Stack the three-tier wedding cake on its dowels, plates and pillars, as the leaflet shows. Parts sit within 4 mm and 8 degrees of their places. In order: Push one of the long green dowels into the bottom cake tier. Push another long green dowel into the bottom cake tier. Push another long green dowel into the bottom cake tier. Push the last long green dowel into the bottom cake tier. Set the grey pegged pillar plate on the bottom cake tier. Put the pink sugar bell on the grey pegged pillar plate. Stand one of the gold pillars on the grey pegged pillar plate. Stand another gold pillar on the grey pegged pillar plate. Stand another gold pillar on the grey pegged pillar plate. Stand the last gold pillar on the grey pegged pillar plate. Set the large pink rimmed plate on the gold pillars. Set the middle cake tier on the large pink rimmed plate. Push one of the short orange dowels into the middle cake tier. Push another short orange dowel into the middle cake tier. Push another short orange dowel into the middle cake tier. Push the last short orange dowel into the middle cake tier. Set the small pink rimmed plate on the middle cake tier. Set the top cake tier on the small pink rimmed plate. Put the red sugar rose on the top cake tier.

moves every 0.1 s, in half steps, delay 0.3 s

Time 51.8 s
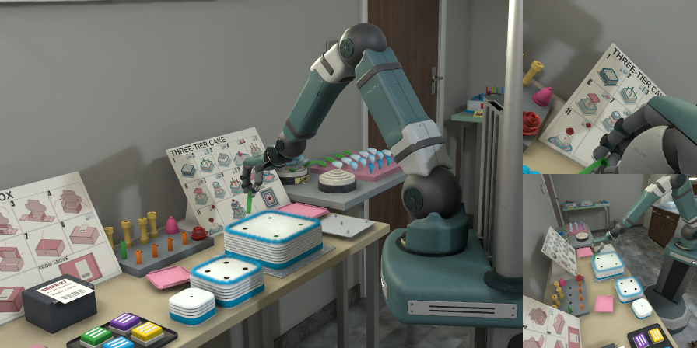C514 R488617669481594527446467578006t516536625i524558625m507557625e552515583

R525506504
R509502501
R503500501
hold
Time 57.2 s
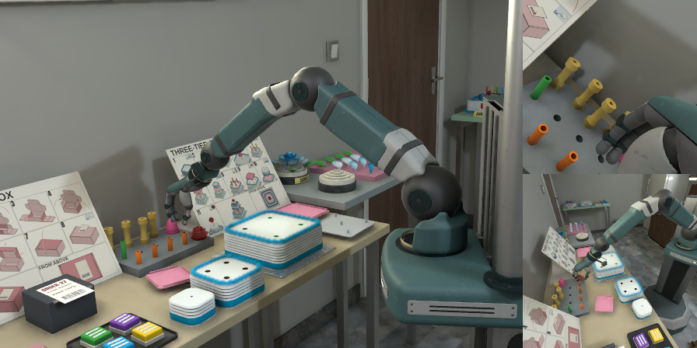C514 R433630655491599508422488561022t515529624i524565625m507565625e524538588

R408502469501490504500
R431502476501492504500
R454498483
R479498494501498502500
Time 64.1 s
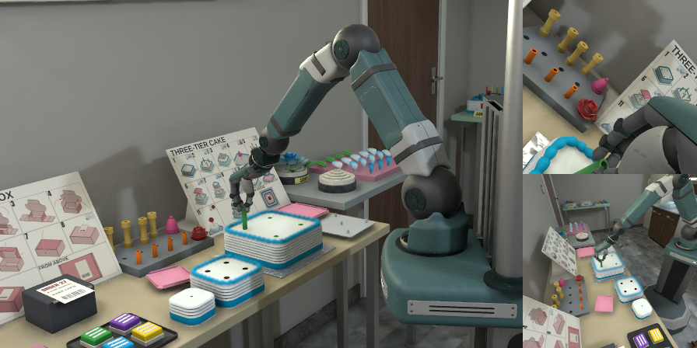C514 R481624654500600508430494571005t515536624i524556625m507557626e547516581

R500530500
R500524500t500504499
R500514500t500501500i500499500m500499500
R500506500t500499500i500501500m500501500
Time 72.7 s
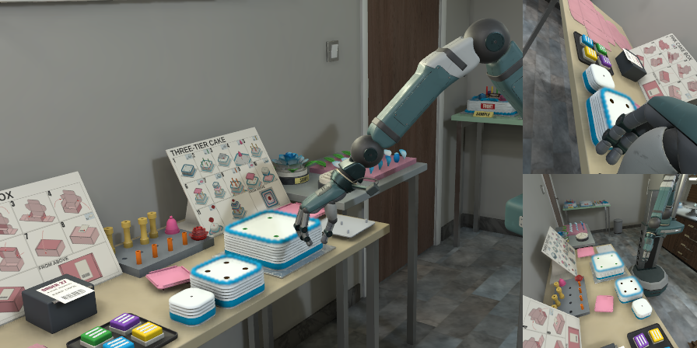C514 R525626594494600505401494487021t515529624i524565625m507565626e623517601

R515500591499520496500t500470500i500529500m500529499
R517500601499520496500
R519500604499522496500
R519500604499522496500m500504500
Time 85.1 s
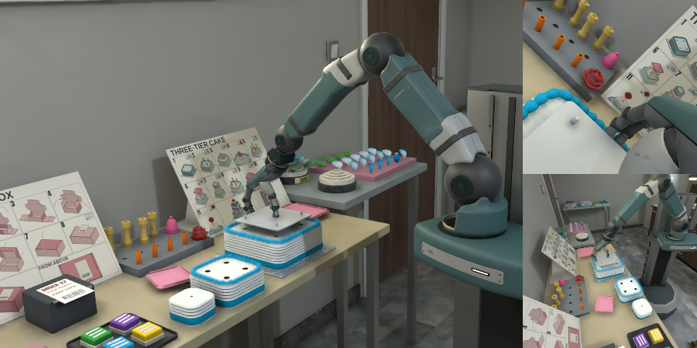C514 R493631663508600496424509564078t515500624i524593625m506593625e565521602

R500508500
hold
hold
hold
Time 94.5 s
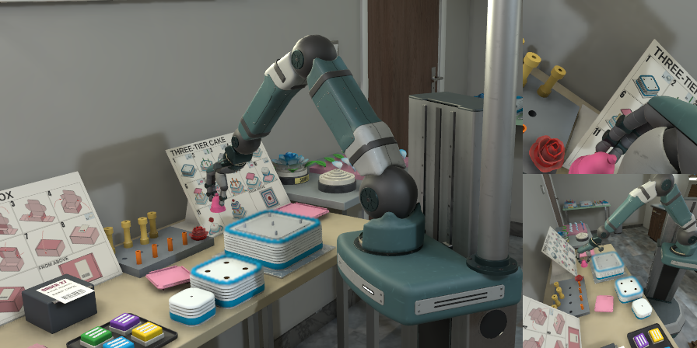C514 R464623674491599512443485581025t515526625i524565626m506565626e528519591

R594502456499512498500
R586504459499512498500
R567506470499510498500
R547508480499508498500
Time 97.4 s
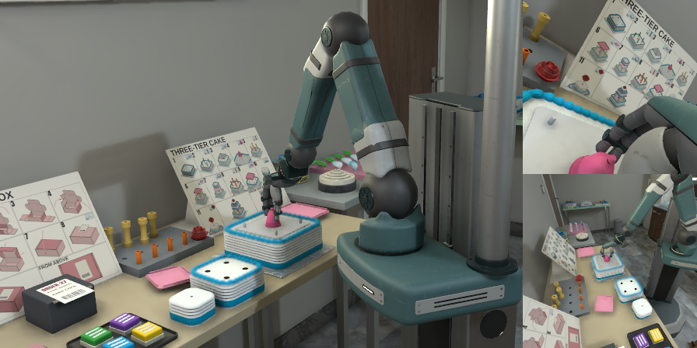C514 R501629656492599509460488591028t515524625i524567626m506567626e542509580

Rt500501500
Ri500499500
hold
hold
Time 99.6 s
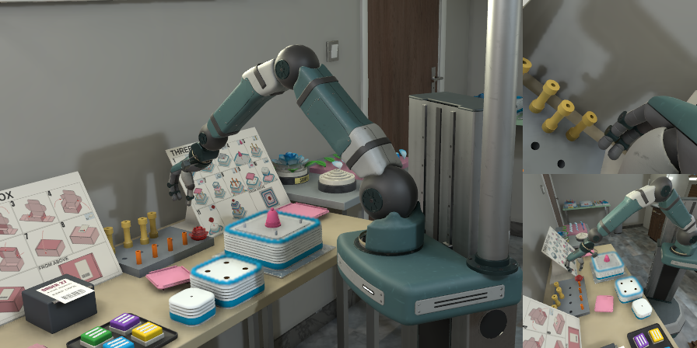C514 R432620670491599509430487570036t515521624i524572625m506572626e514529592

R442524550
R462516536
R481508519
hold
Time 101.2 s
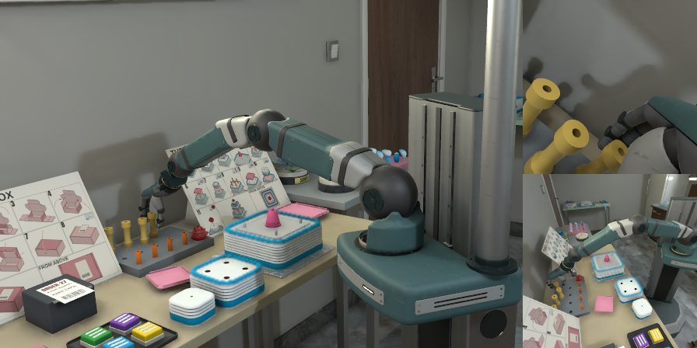C514 R412642685490599509429487569029t515525624i524569625m506568626e499563605

Rt500504500m500494500
Rt500504500i500495500m500494500
Rt500504500i500495500m500494500
Rt500504500i500495500m500494499
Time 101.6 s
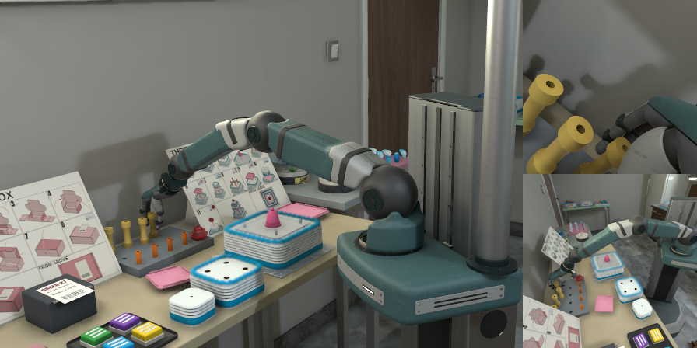C514 R412642684490599509429487569020t515529624i524564625m506562626e499563605

Rt500499500i500495500m500499499
Ri499495500
R500496500t500504499i499499500m500498499
R500480500t500508498i499500499m500496499
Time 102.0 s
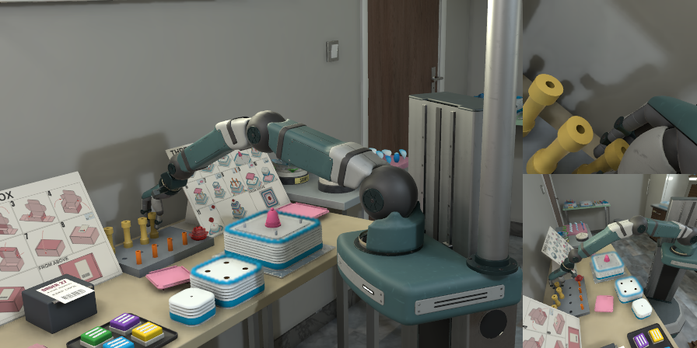C514 R412642684490599509429486569012t515531625i524559625m507557626e499563605

R500458500
R502432499t500506499i500499499
R508416494
R528422474
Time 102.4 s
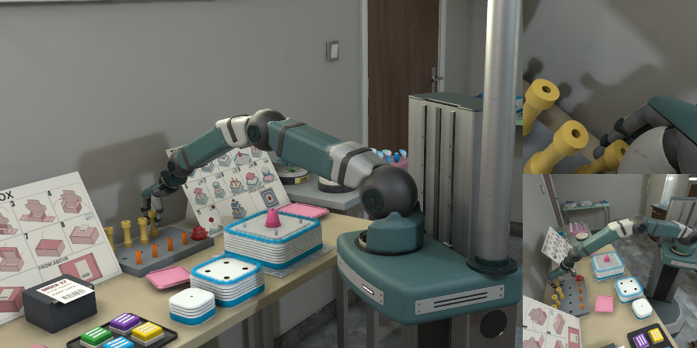C514 R412639684490599509429487569011t515531624i524558626m507556626e500562604

R550442453
R568466445500500500500
R581490448500502500500
R593500464499506498500
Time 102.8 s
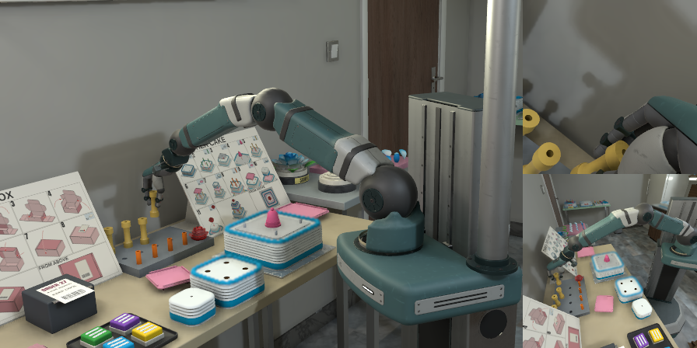C514 R418622679490599510429486569011t515532625i524559625m507556626e505543599

R600500481499510498500
R604500496499512498500
R604502506499514498500
R603502511499516498500
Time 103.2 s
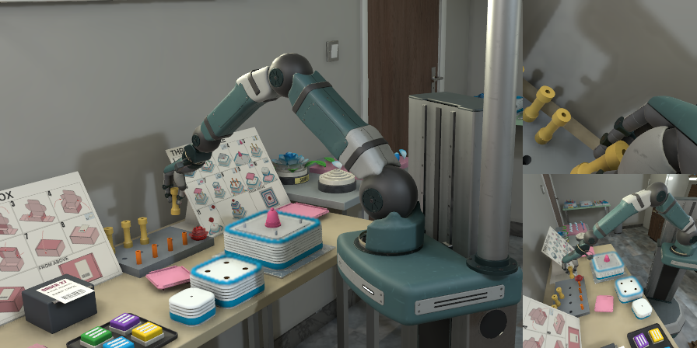C514 R435620671490599511431486571011t515532625i524558625m507556626e514530593

R604500510500516500500
R604500510500516500500
R606500512499516498500
R606500512499516498500
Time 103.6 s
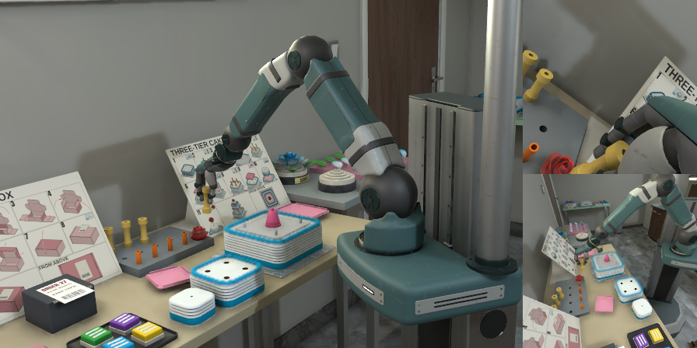C514 R457621672491599511440486578011t515532625i524558625m507556626e524521590

R604500510499518498500
R600502508499518498500
R590502508500516500500
R571504505502512499500
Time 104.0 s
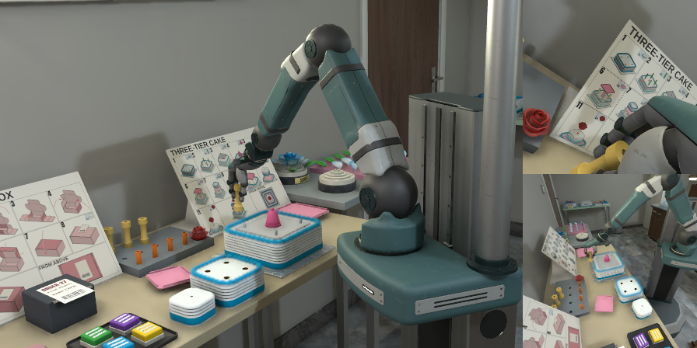C514 R480621674493599512450486586011t515532625i524558625m507556626e534515588

R550508500499508498500
R526504501
R511502502
hold
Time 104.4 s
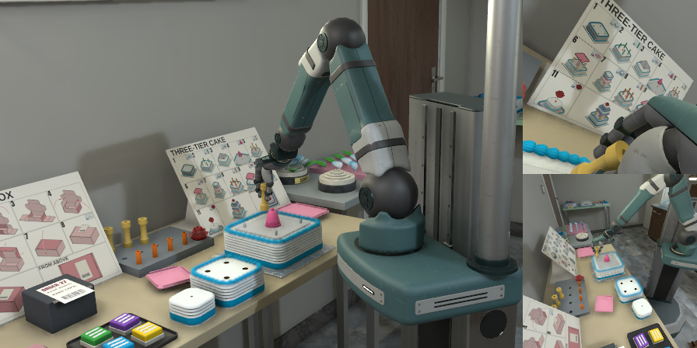C514 R497621675494599513460486590011t515532625i524558625m507556626e541512586

R501500502500500500500
hold
hold
R501504502
R501508504
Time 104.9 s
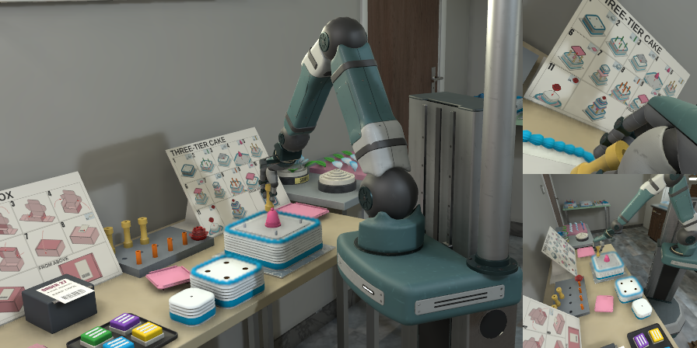C514 R499622675495599513461486591011t515532625i524558625m507556626e542512586

R501510504
R501510502
R500512500
R500514500
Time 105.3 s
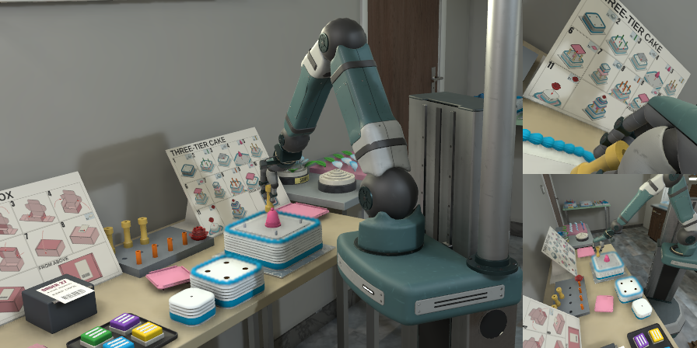C514 R499623676495599513461486591011t515532625i524558625m507556626e541513587

R496514501498494494500
R494512502494490489500
R495506504496492491500
hold
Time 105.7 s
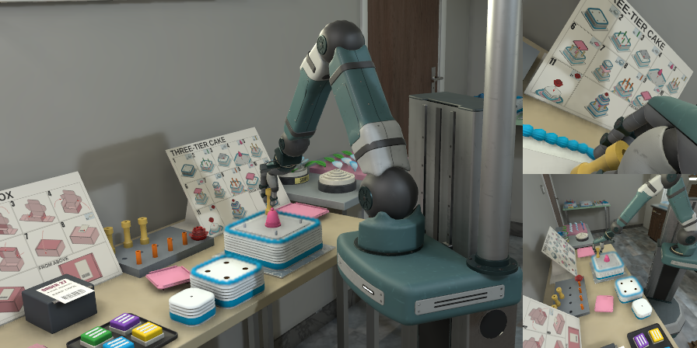C514 R499626676495599512460487591011t515532625i524558625m507556626e541514588

hold
Rt500504499i500499500
Rt500501500m500499500
Rt500499500i500501500m500501500
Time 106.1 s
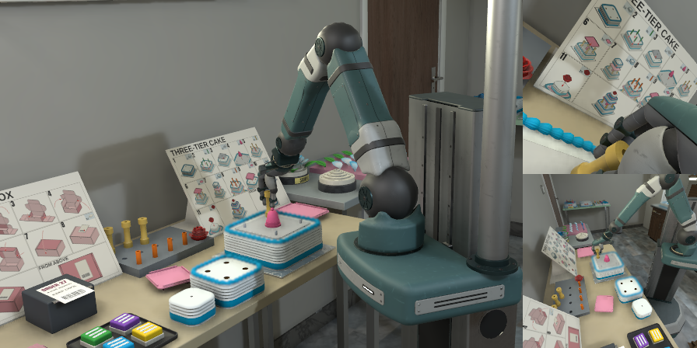C514 R499627676500600510455491589011t515532625i524558625m507556626e540515590

Rt500497500i500503500m500503500
Rt500495500i500506500m500505500
Rt500487499i500513500m500517499
Rt500491500m500514500
Rt500495500
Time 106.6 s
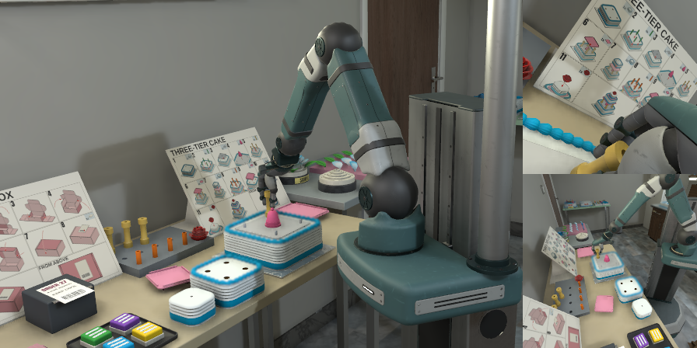C514 R499627676500600510455491589014t515530625i524559625m507557626e540515590

hold
Rt500501500
hold
hold
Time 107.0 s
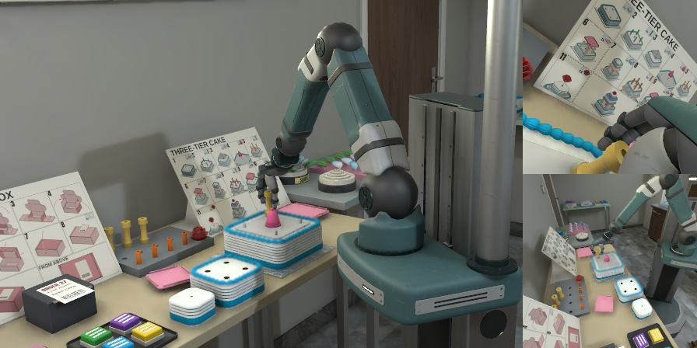C514 R499627676500600510455491589037t515520625i524572625m507572626e540515590

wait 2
R500476500
R499452498
R496438498
R484436499500498500500t500501500i500499500m500499500
R452460498500492500500
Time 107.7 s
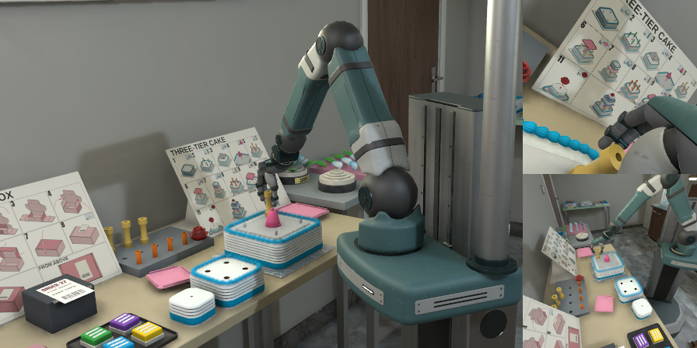C514 R498624676500600510455491589037t515521625i524572625m507573626e540514589

R419486495501486502500
R402500495501484502500
R396500494500484503500
R395500493500484503500
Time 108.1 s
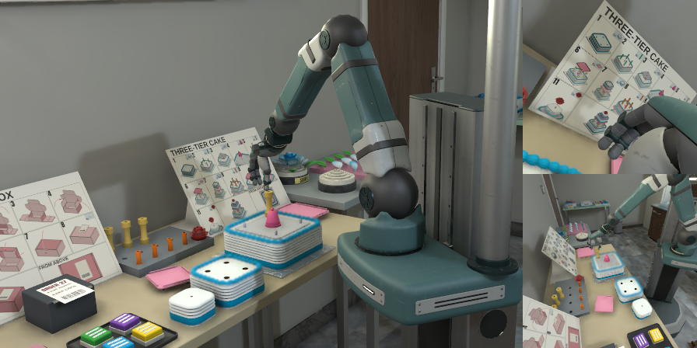C514 R491613676499599510452491587035t515522625i524572625m507572626e541511583

R394500491501486504500
R394500494501486504500
R395500493502486503500
R395500493502486503500
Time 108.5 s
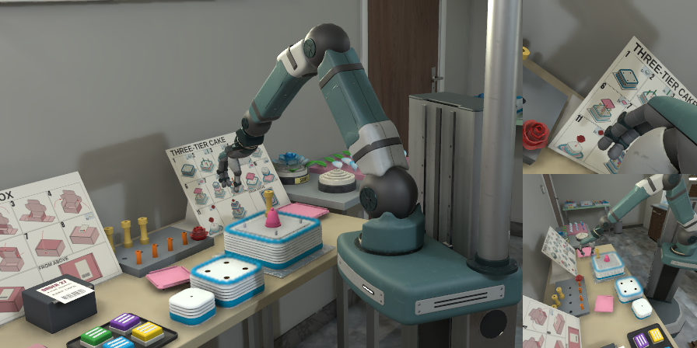C514 R469613675497599510442490581035t515522625i524571625m507572626e533515587

R394500491500488503500
R395502493500488503500
R396506494501490504500
R398512493501490504500
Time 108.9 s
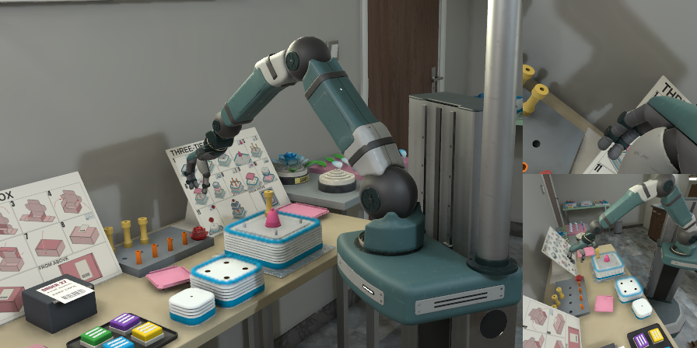C514 R446613674494599510434488574035t515522625i524571625m507572626e523521590

R400520492501490504500
R408536493501492504500
R422548495501492502500
R448546496501494502500
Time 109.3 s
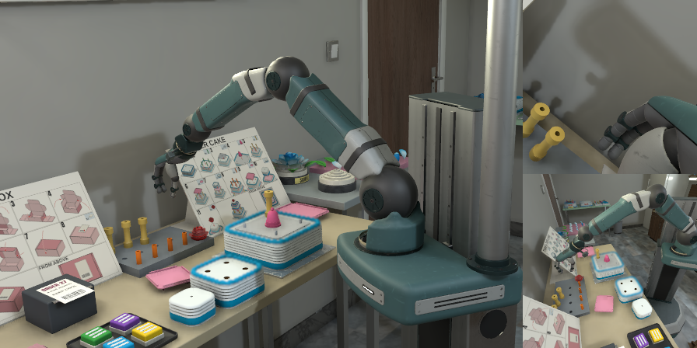C514 R424615673491599509428487568035t515522625i524571625m507572626e512532593

R470538497
R488520497
hold
hold
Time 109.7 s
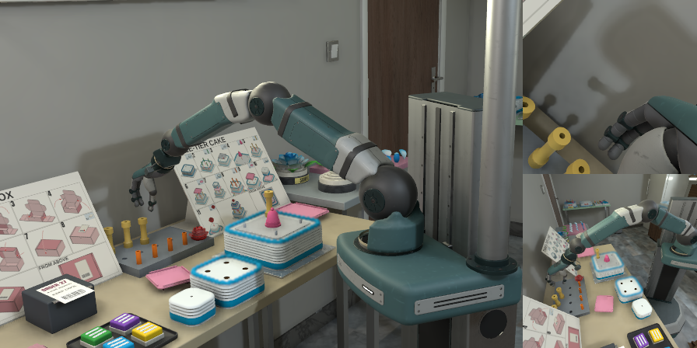C514 R409624672490599509425487565035t515522625i524571625m507572626e502545597

R500500500
R498504501
R498520504
R496538505
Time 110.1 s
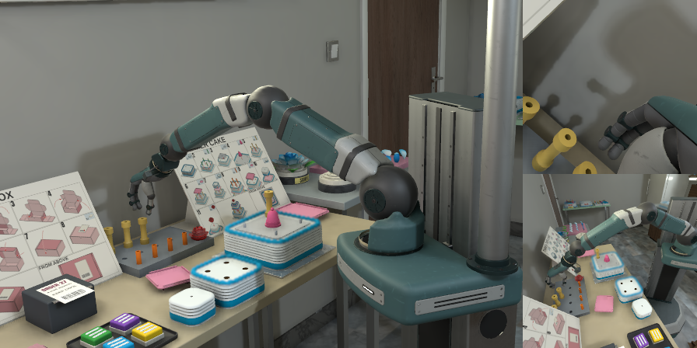C514 R408626671489599509425486565035t515522625i524571625m507572626e501547597

R498550504
R498554501
R500546500
R500538500t500506500i500495500m500494500
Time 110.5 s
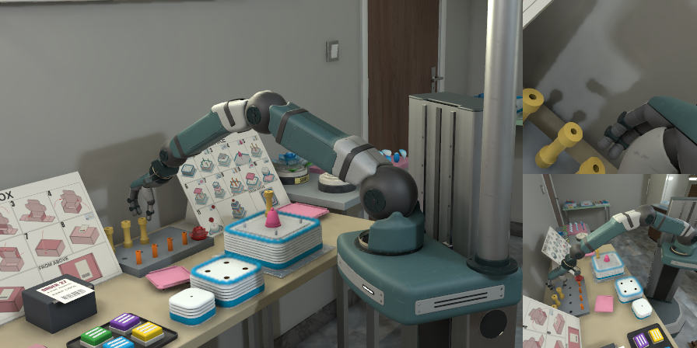C514 R407633672489599509425486565035t515522625i524571625m507572626e499552598

R500524500
R500512500t500506500i500495500m500494500
Rt500505500i500495500m500494500
Rt500505500i500495500m500494500
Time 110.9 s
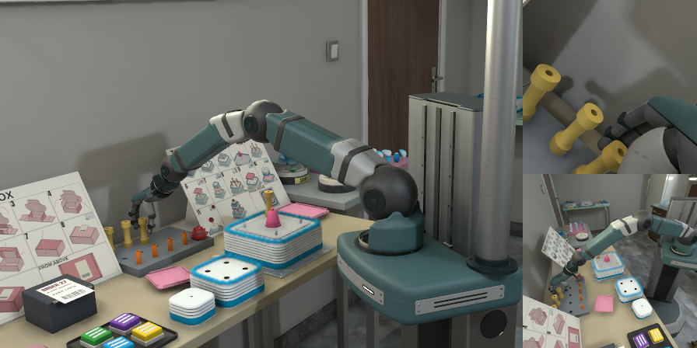C514 R407641672489599509425486565030t515524625i524569625m507569626e498556599

Rt500505500i500495500m500494500
Rt500505500i500494500m500494500
Rt499505500i500494500m500494500
Rt499501499i500494500m500498499
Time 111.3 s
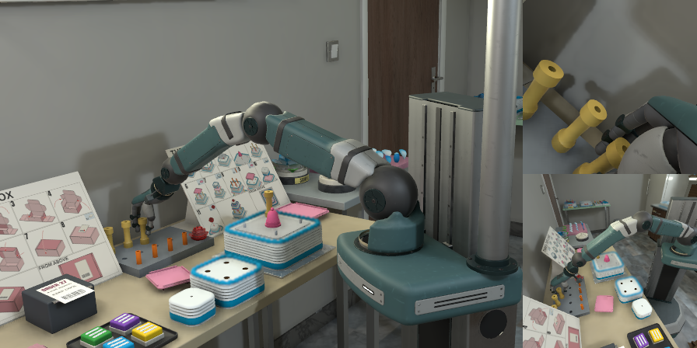C514 R407642672489599509425486565017t516531625i524563625m507562626e498557600

Rt500504499i499499500m499497499
R500502500t501507498i499499499m499497498
R500498500
R502478499
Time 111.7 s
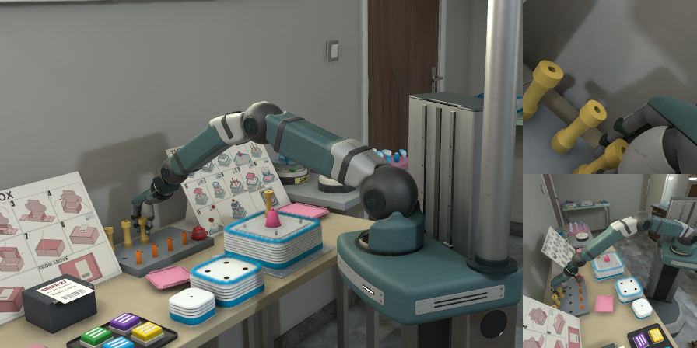C514 R407642672489599509425486565011t515532625i525558626m507558626e498557600

R502454499
R504424499
R513410498
R546424488500502500500
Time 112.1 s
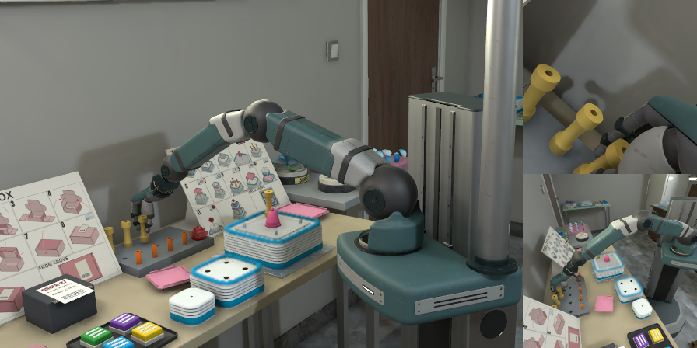C514 R407637672489599509425486565011t516533625i524559626m506558626e498554599

R577448480500506500500
R597472476499508498500
R604492473499508498500
R607502473499508498500
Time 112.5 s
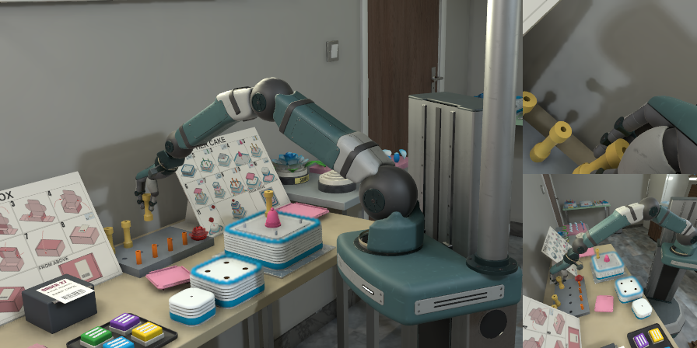C514 R417621670489599510427485566011t516533625i524559626m506558626e506538595

R610502474499510498500
R610502474499510498500
R610502474499510498500
R610500474499512498500
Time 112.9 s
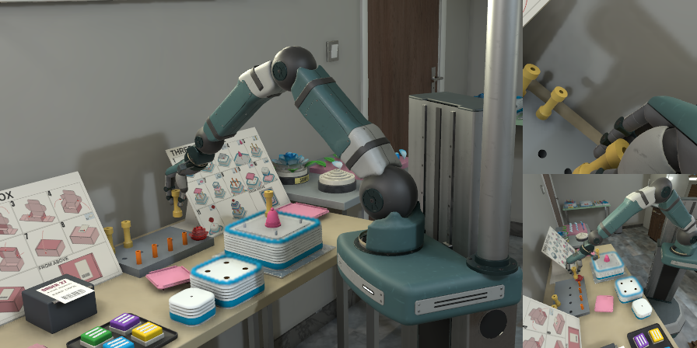C514 R437620665490599510430486570011t516533625i524559626m506558626e515526590

R609500476499514498500
R605502477500512500500t499505498i499497499
R595504480500512500500
R575506484499510498500
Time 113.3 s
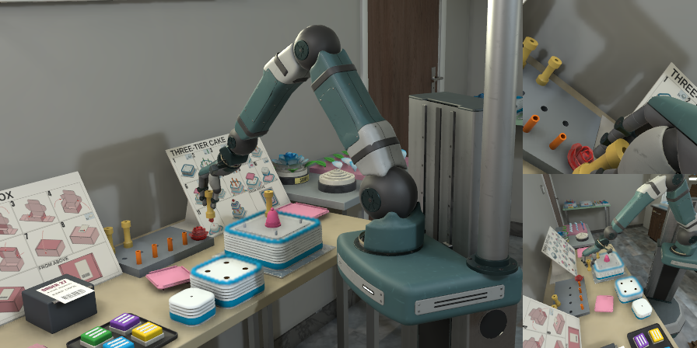C514 R461620659491599511437486576011t516533625i524559626m506558626e528515583

R553508491499508498500
R529506496
hold
hold
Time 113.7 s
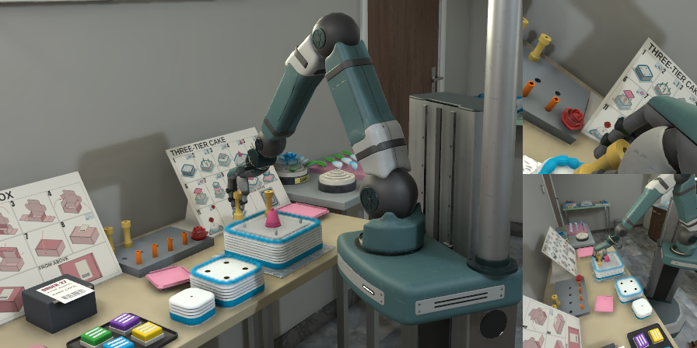C514 R480621654492599512444486582011t515533624i523559625m506558626e538509577

hold
R500506500
R500510500
R500510500
R500510500
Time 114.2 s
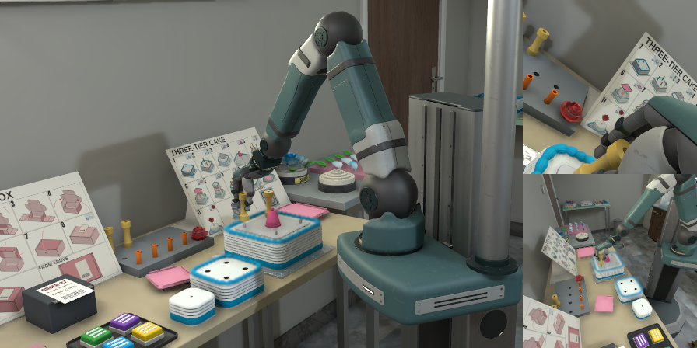C514 R481622654492599512444486582011t515533624i523559625m506558626e538509577

R500512500
R500514500
R500514500502498499500
R500512500500498497500
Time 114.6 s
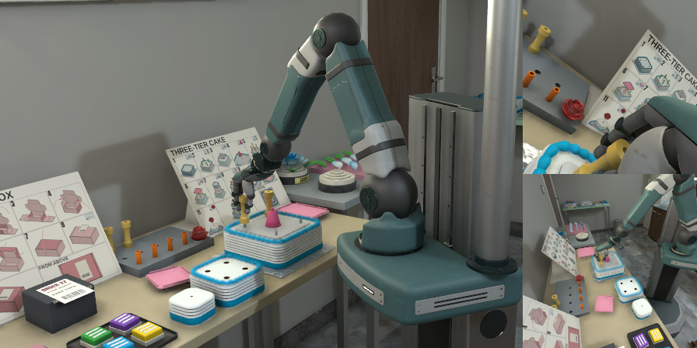C514 R481624654492599512444486582011t515533624i523559625m506558626e537510579

hold
R497502500
hold
R500500500
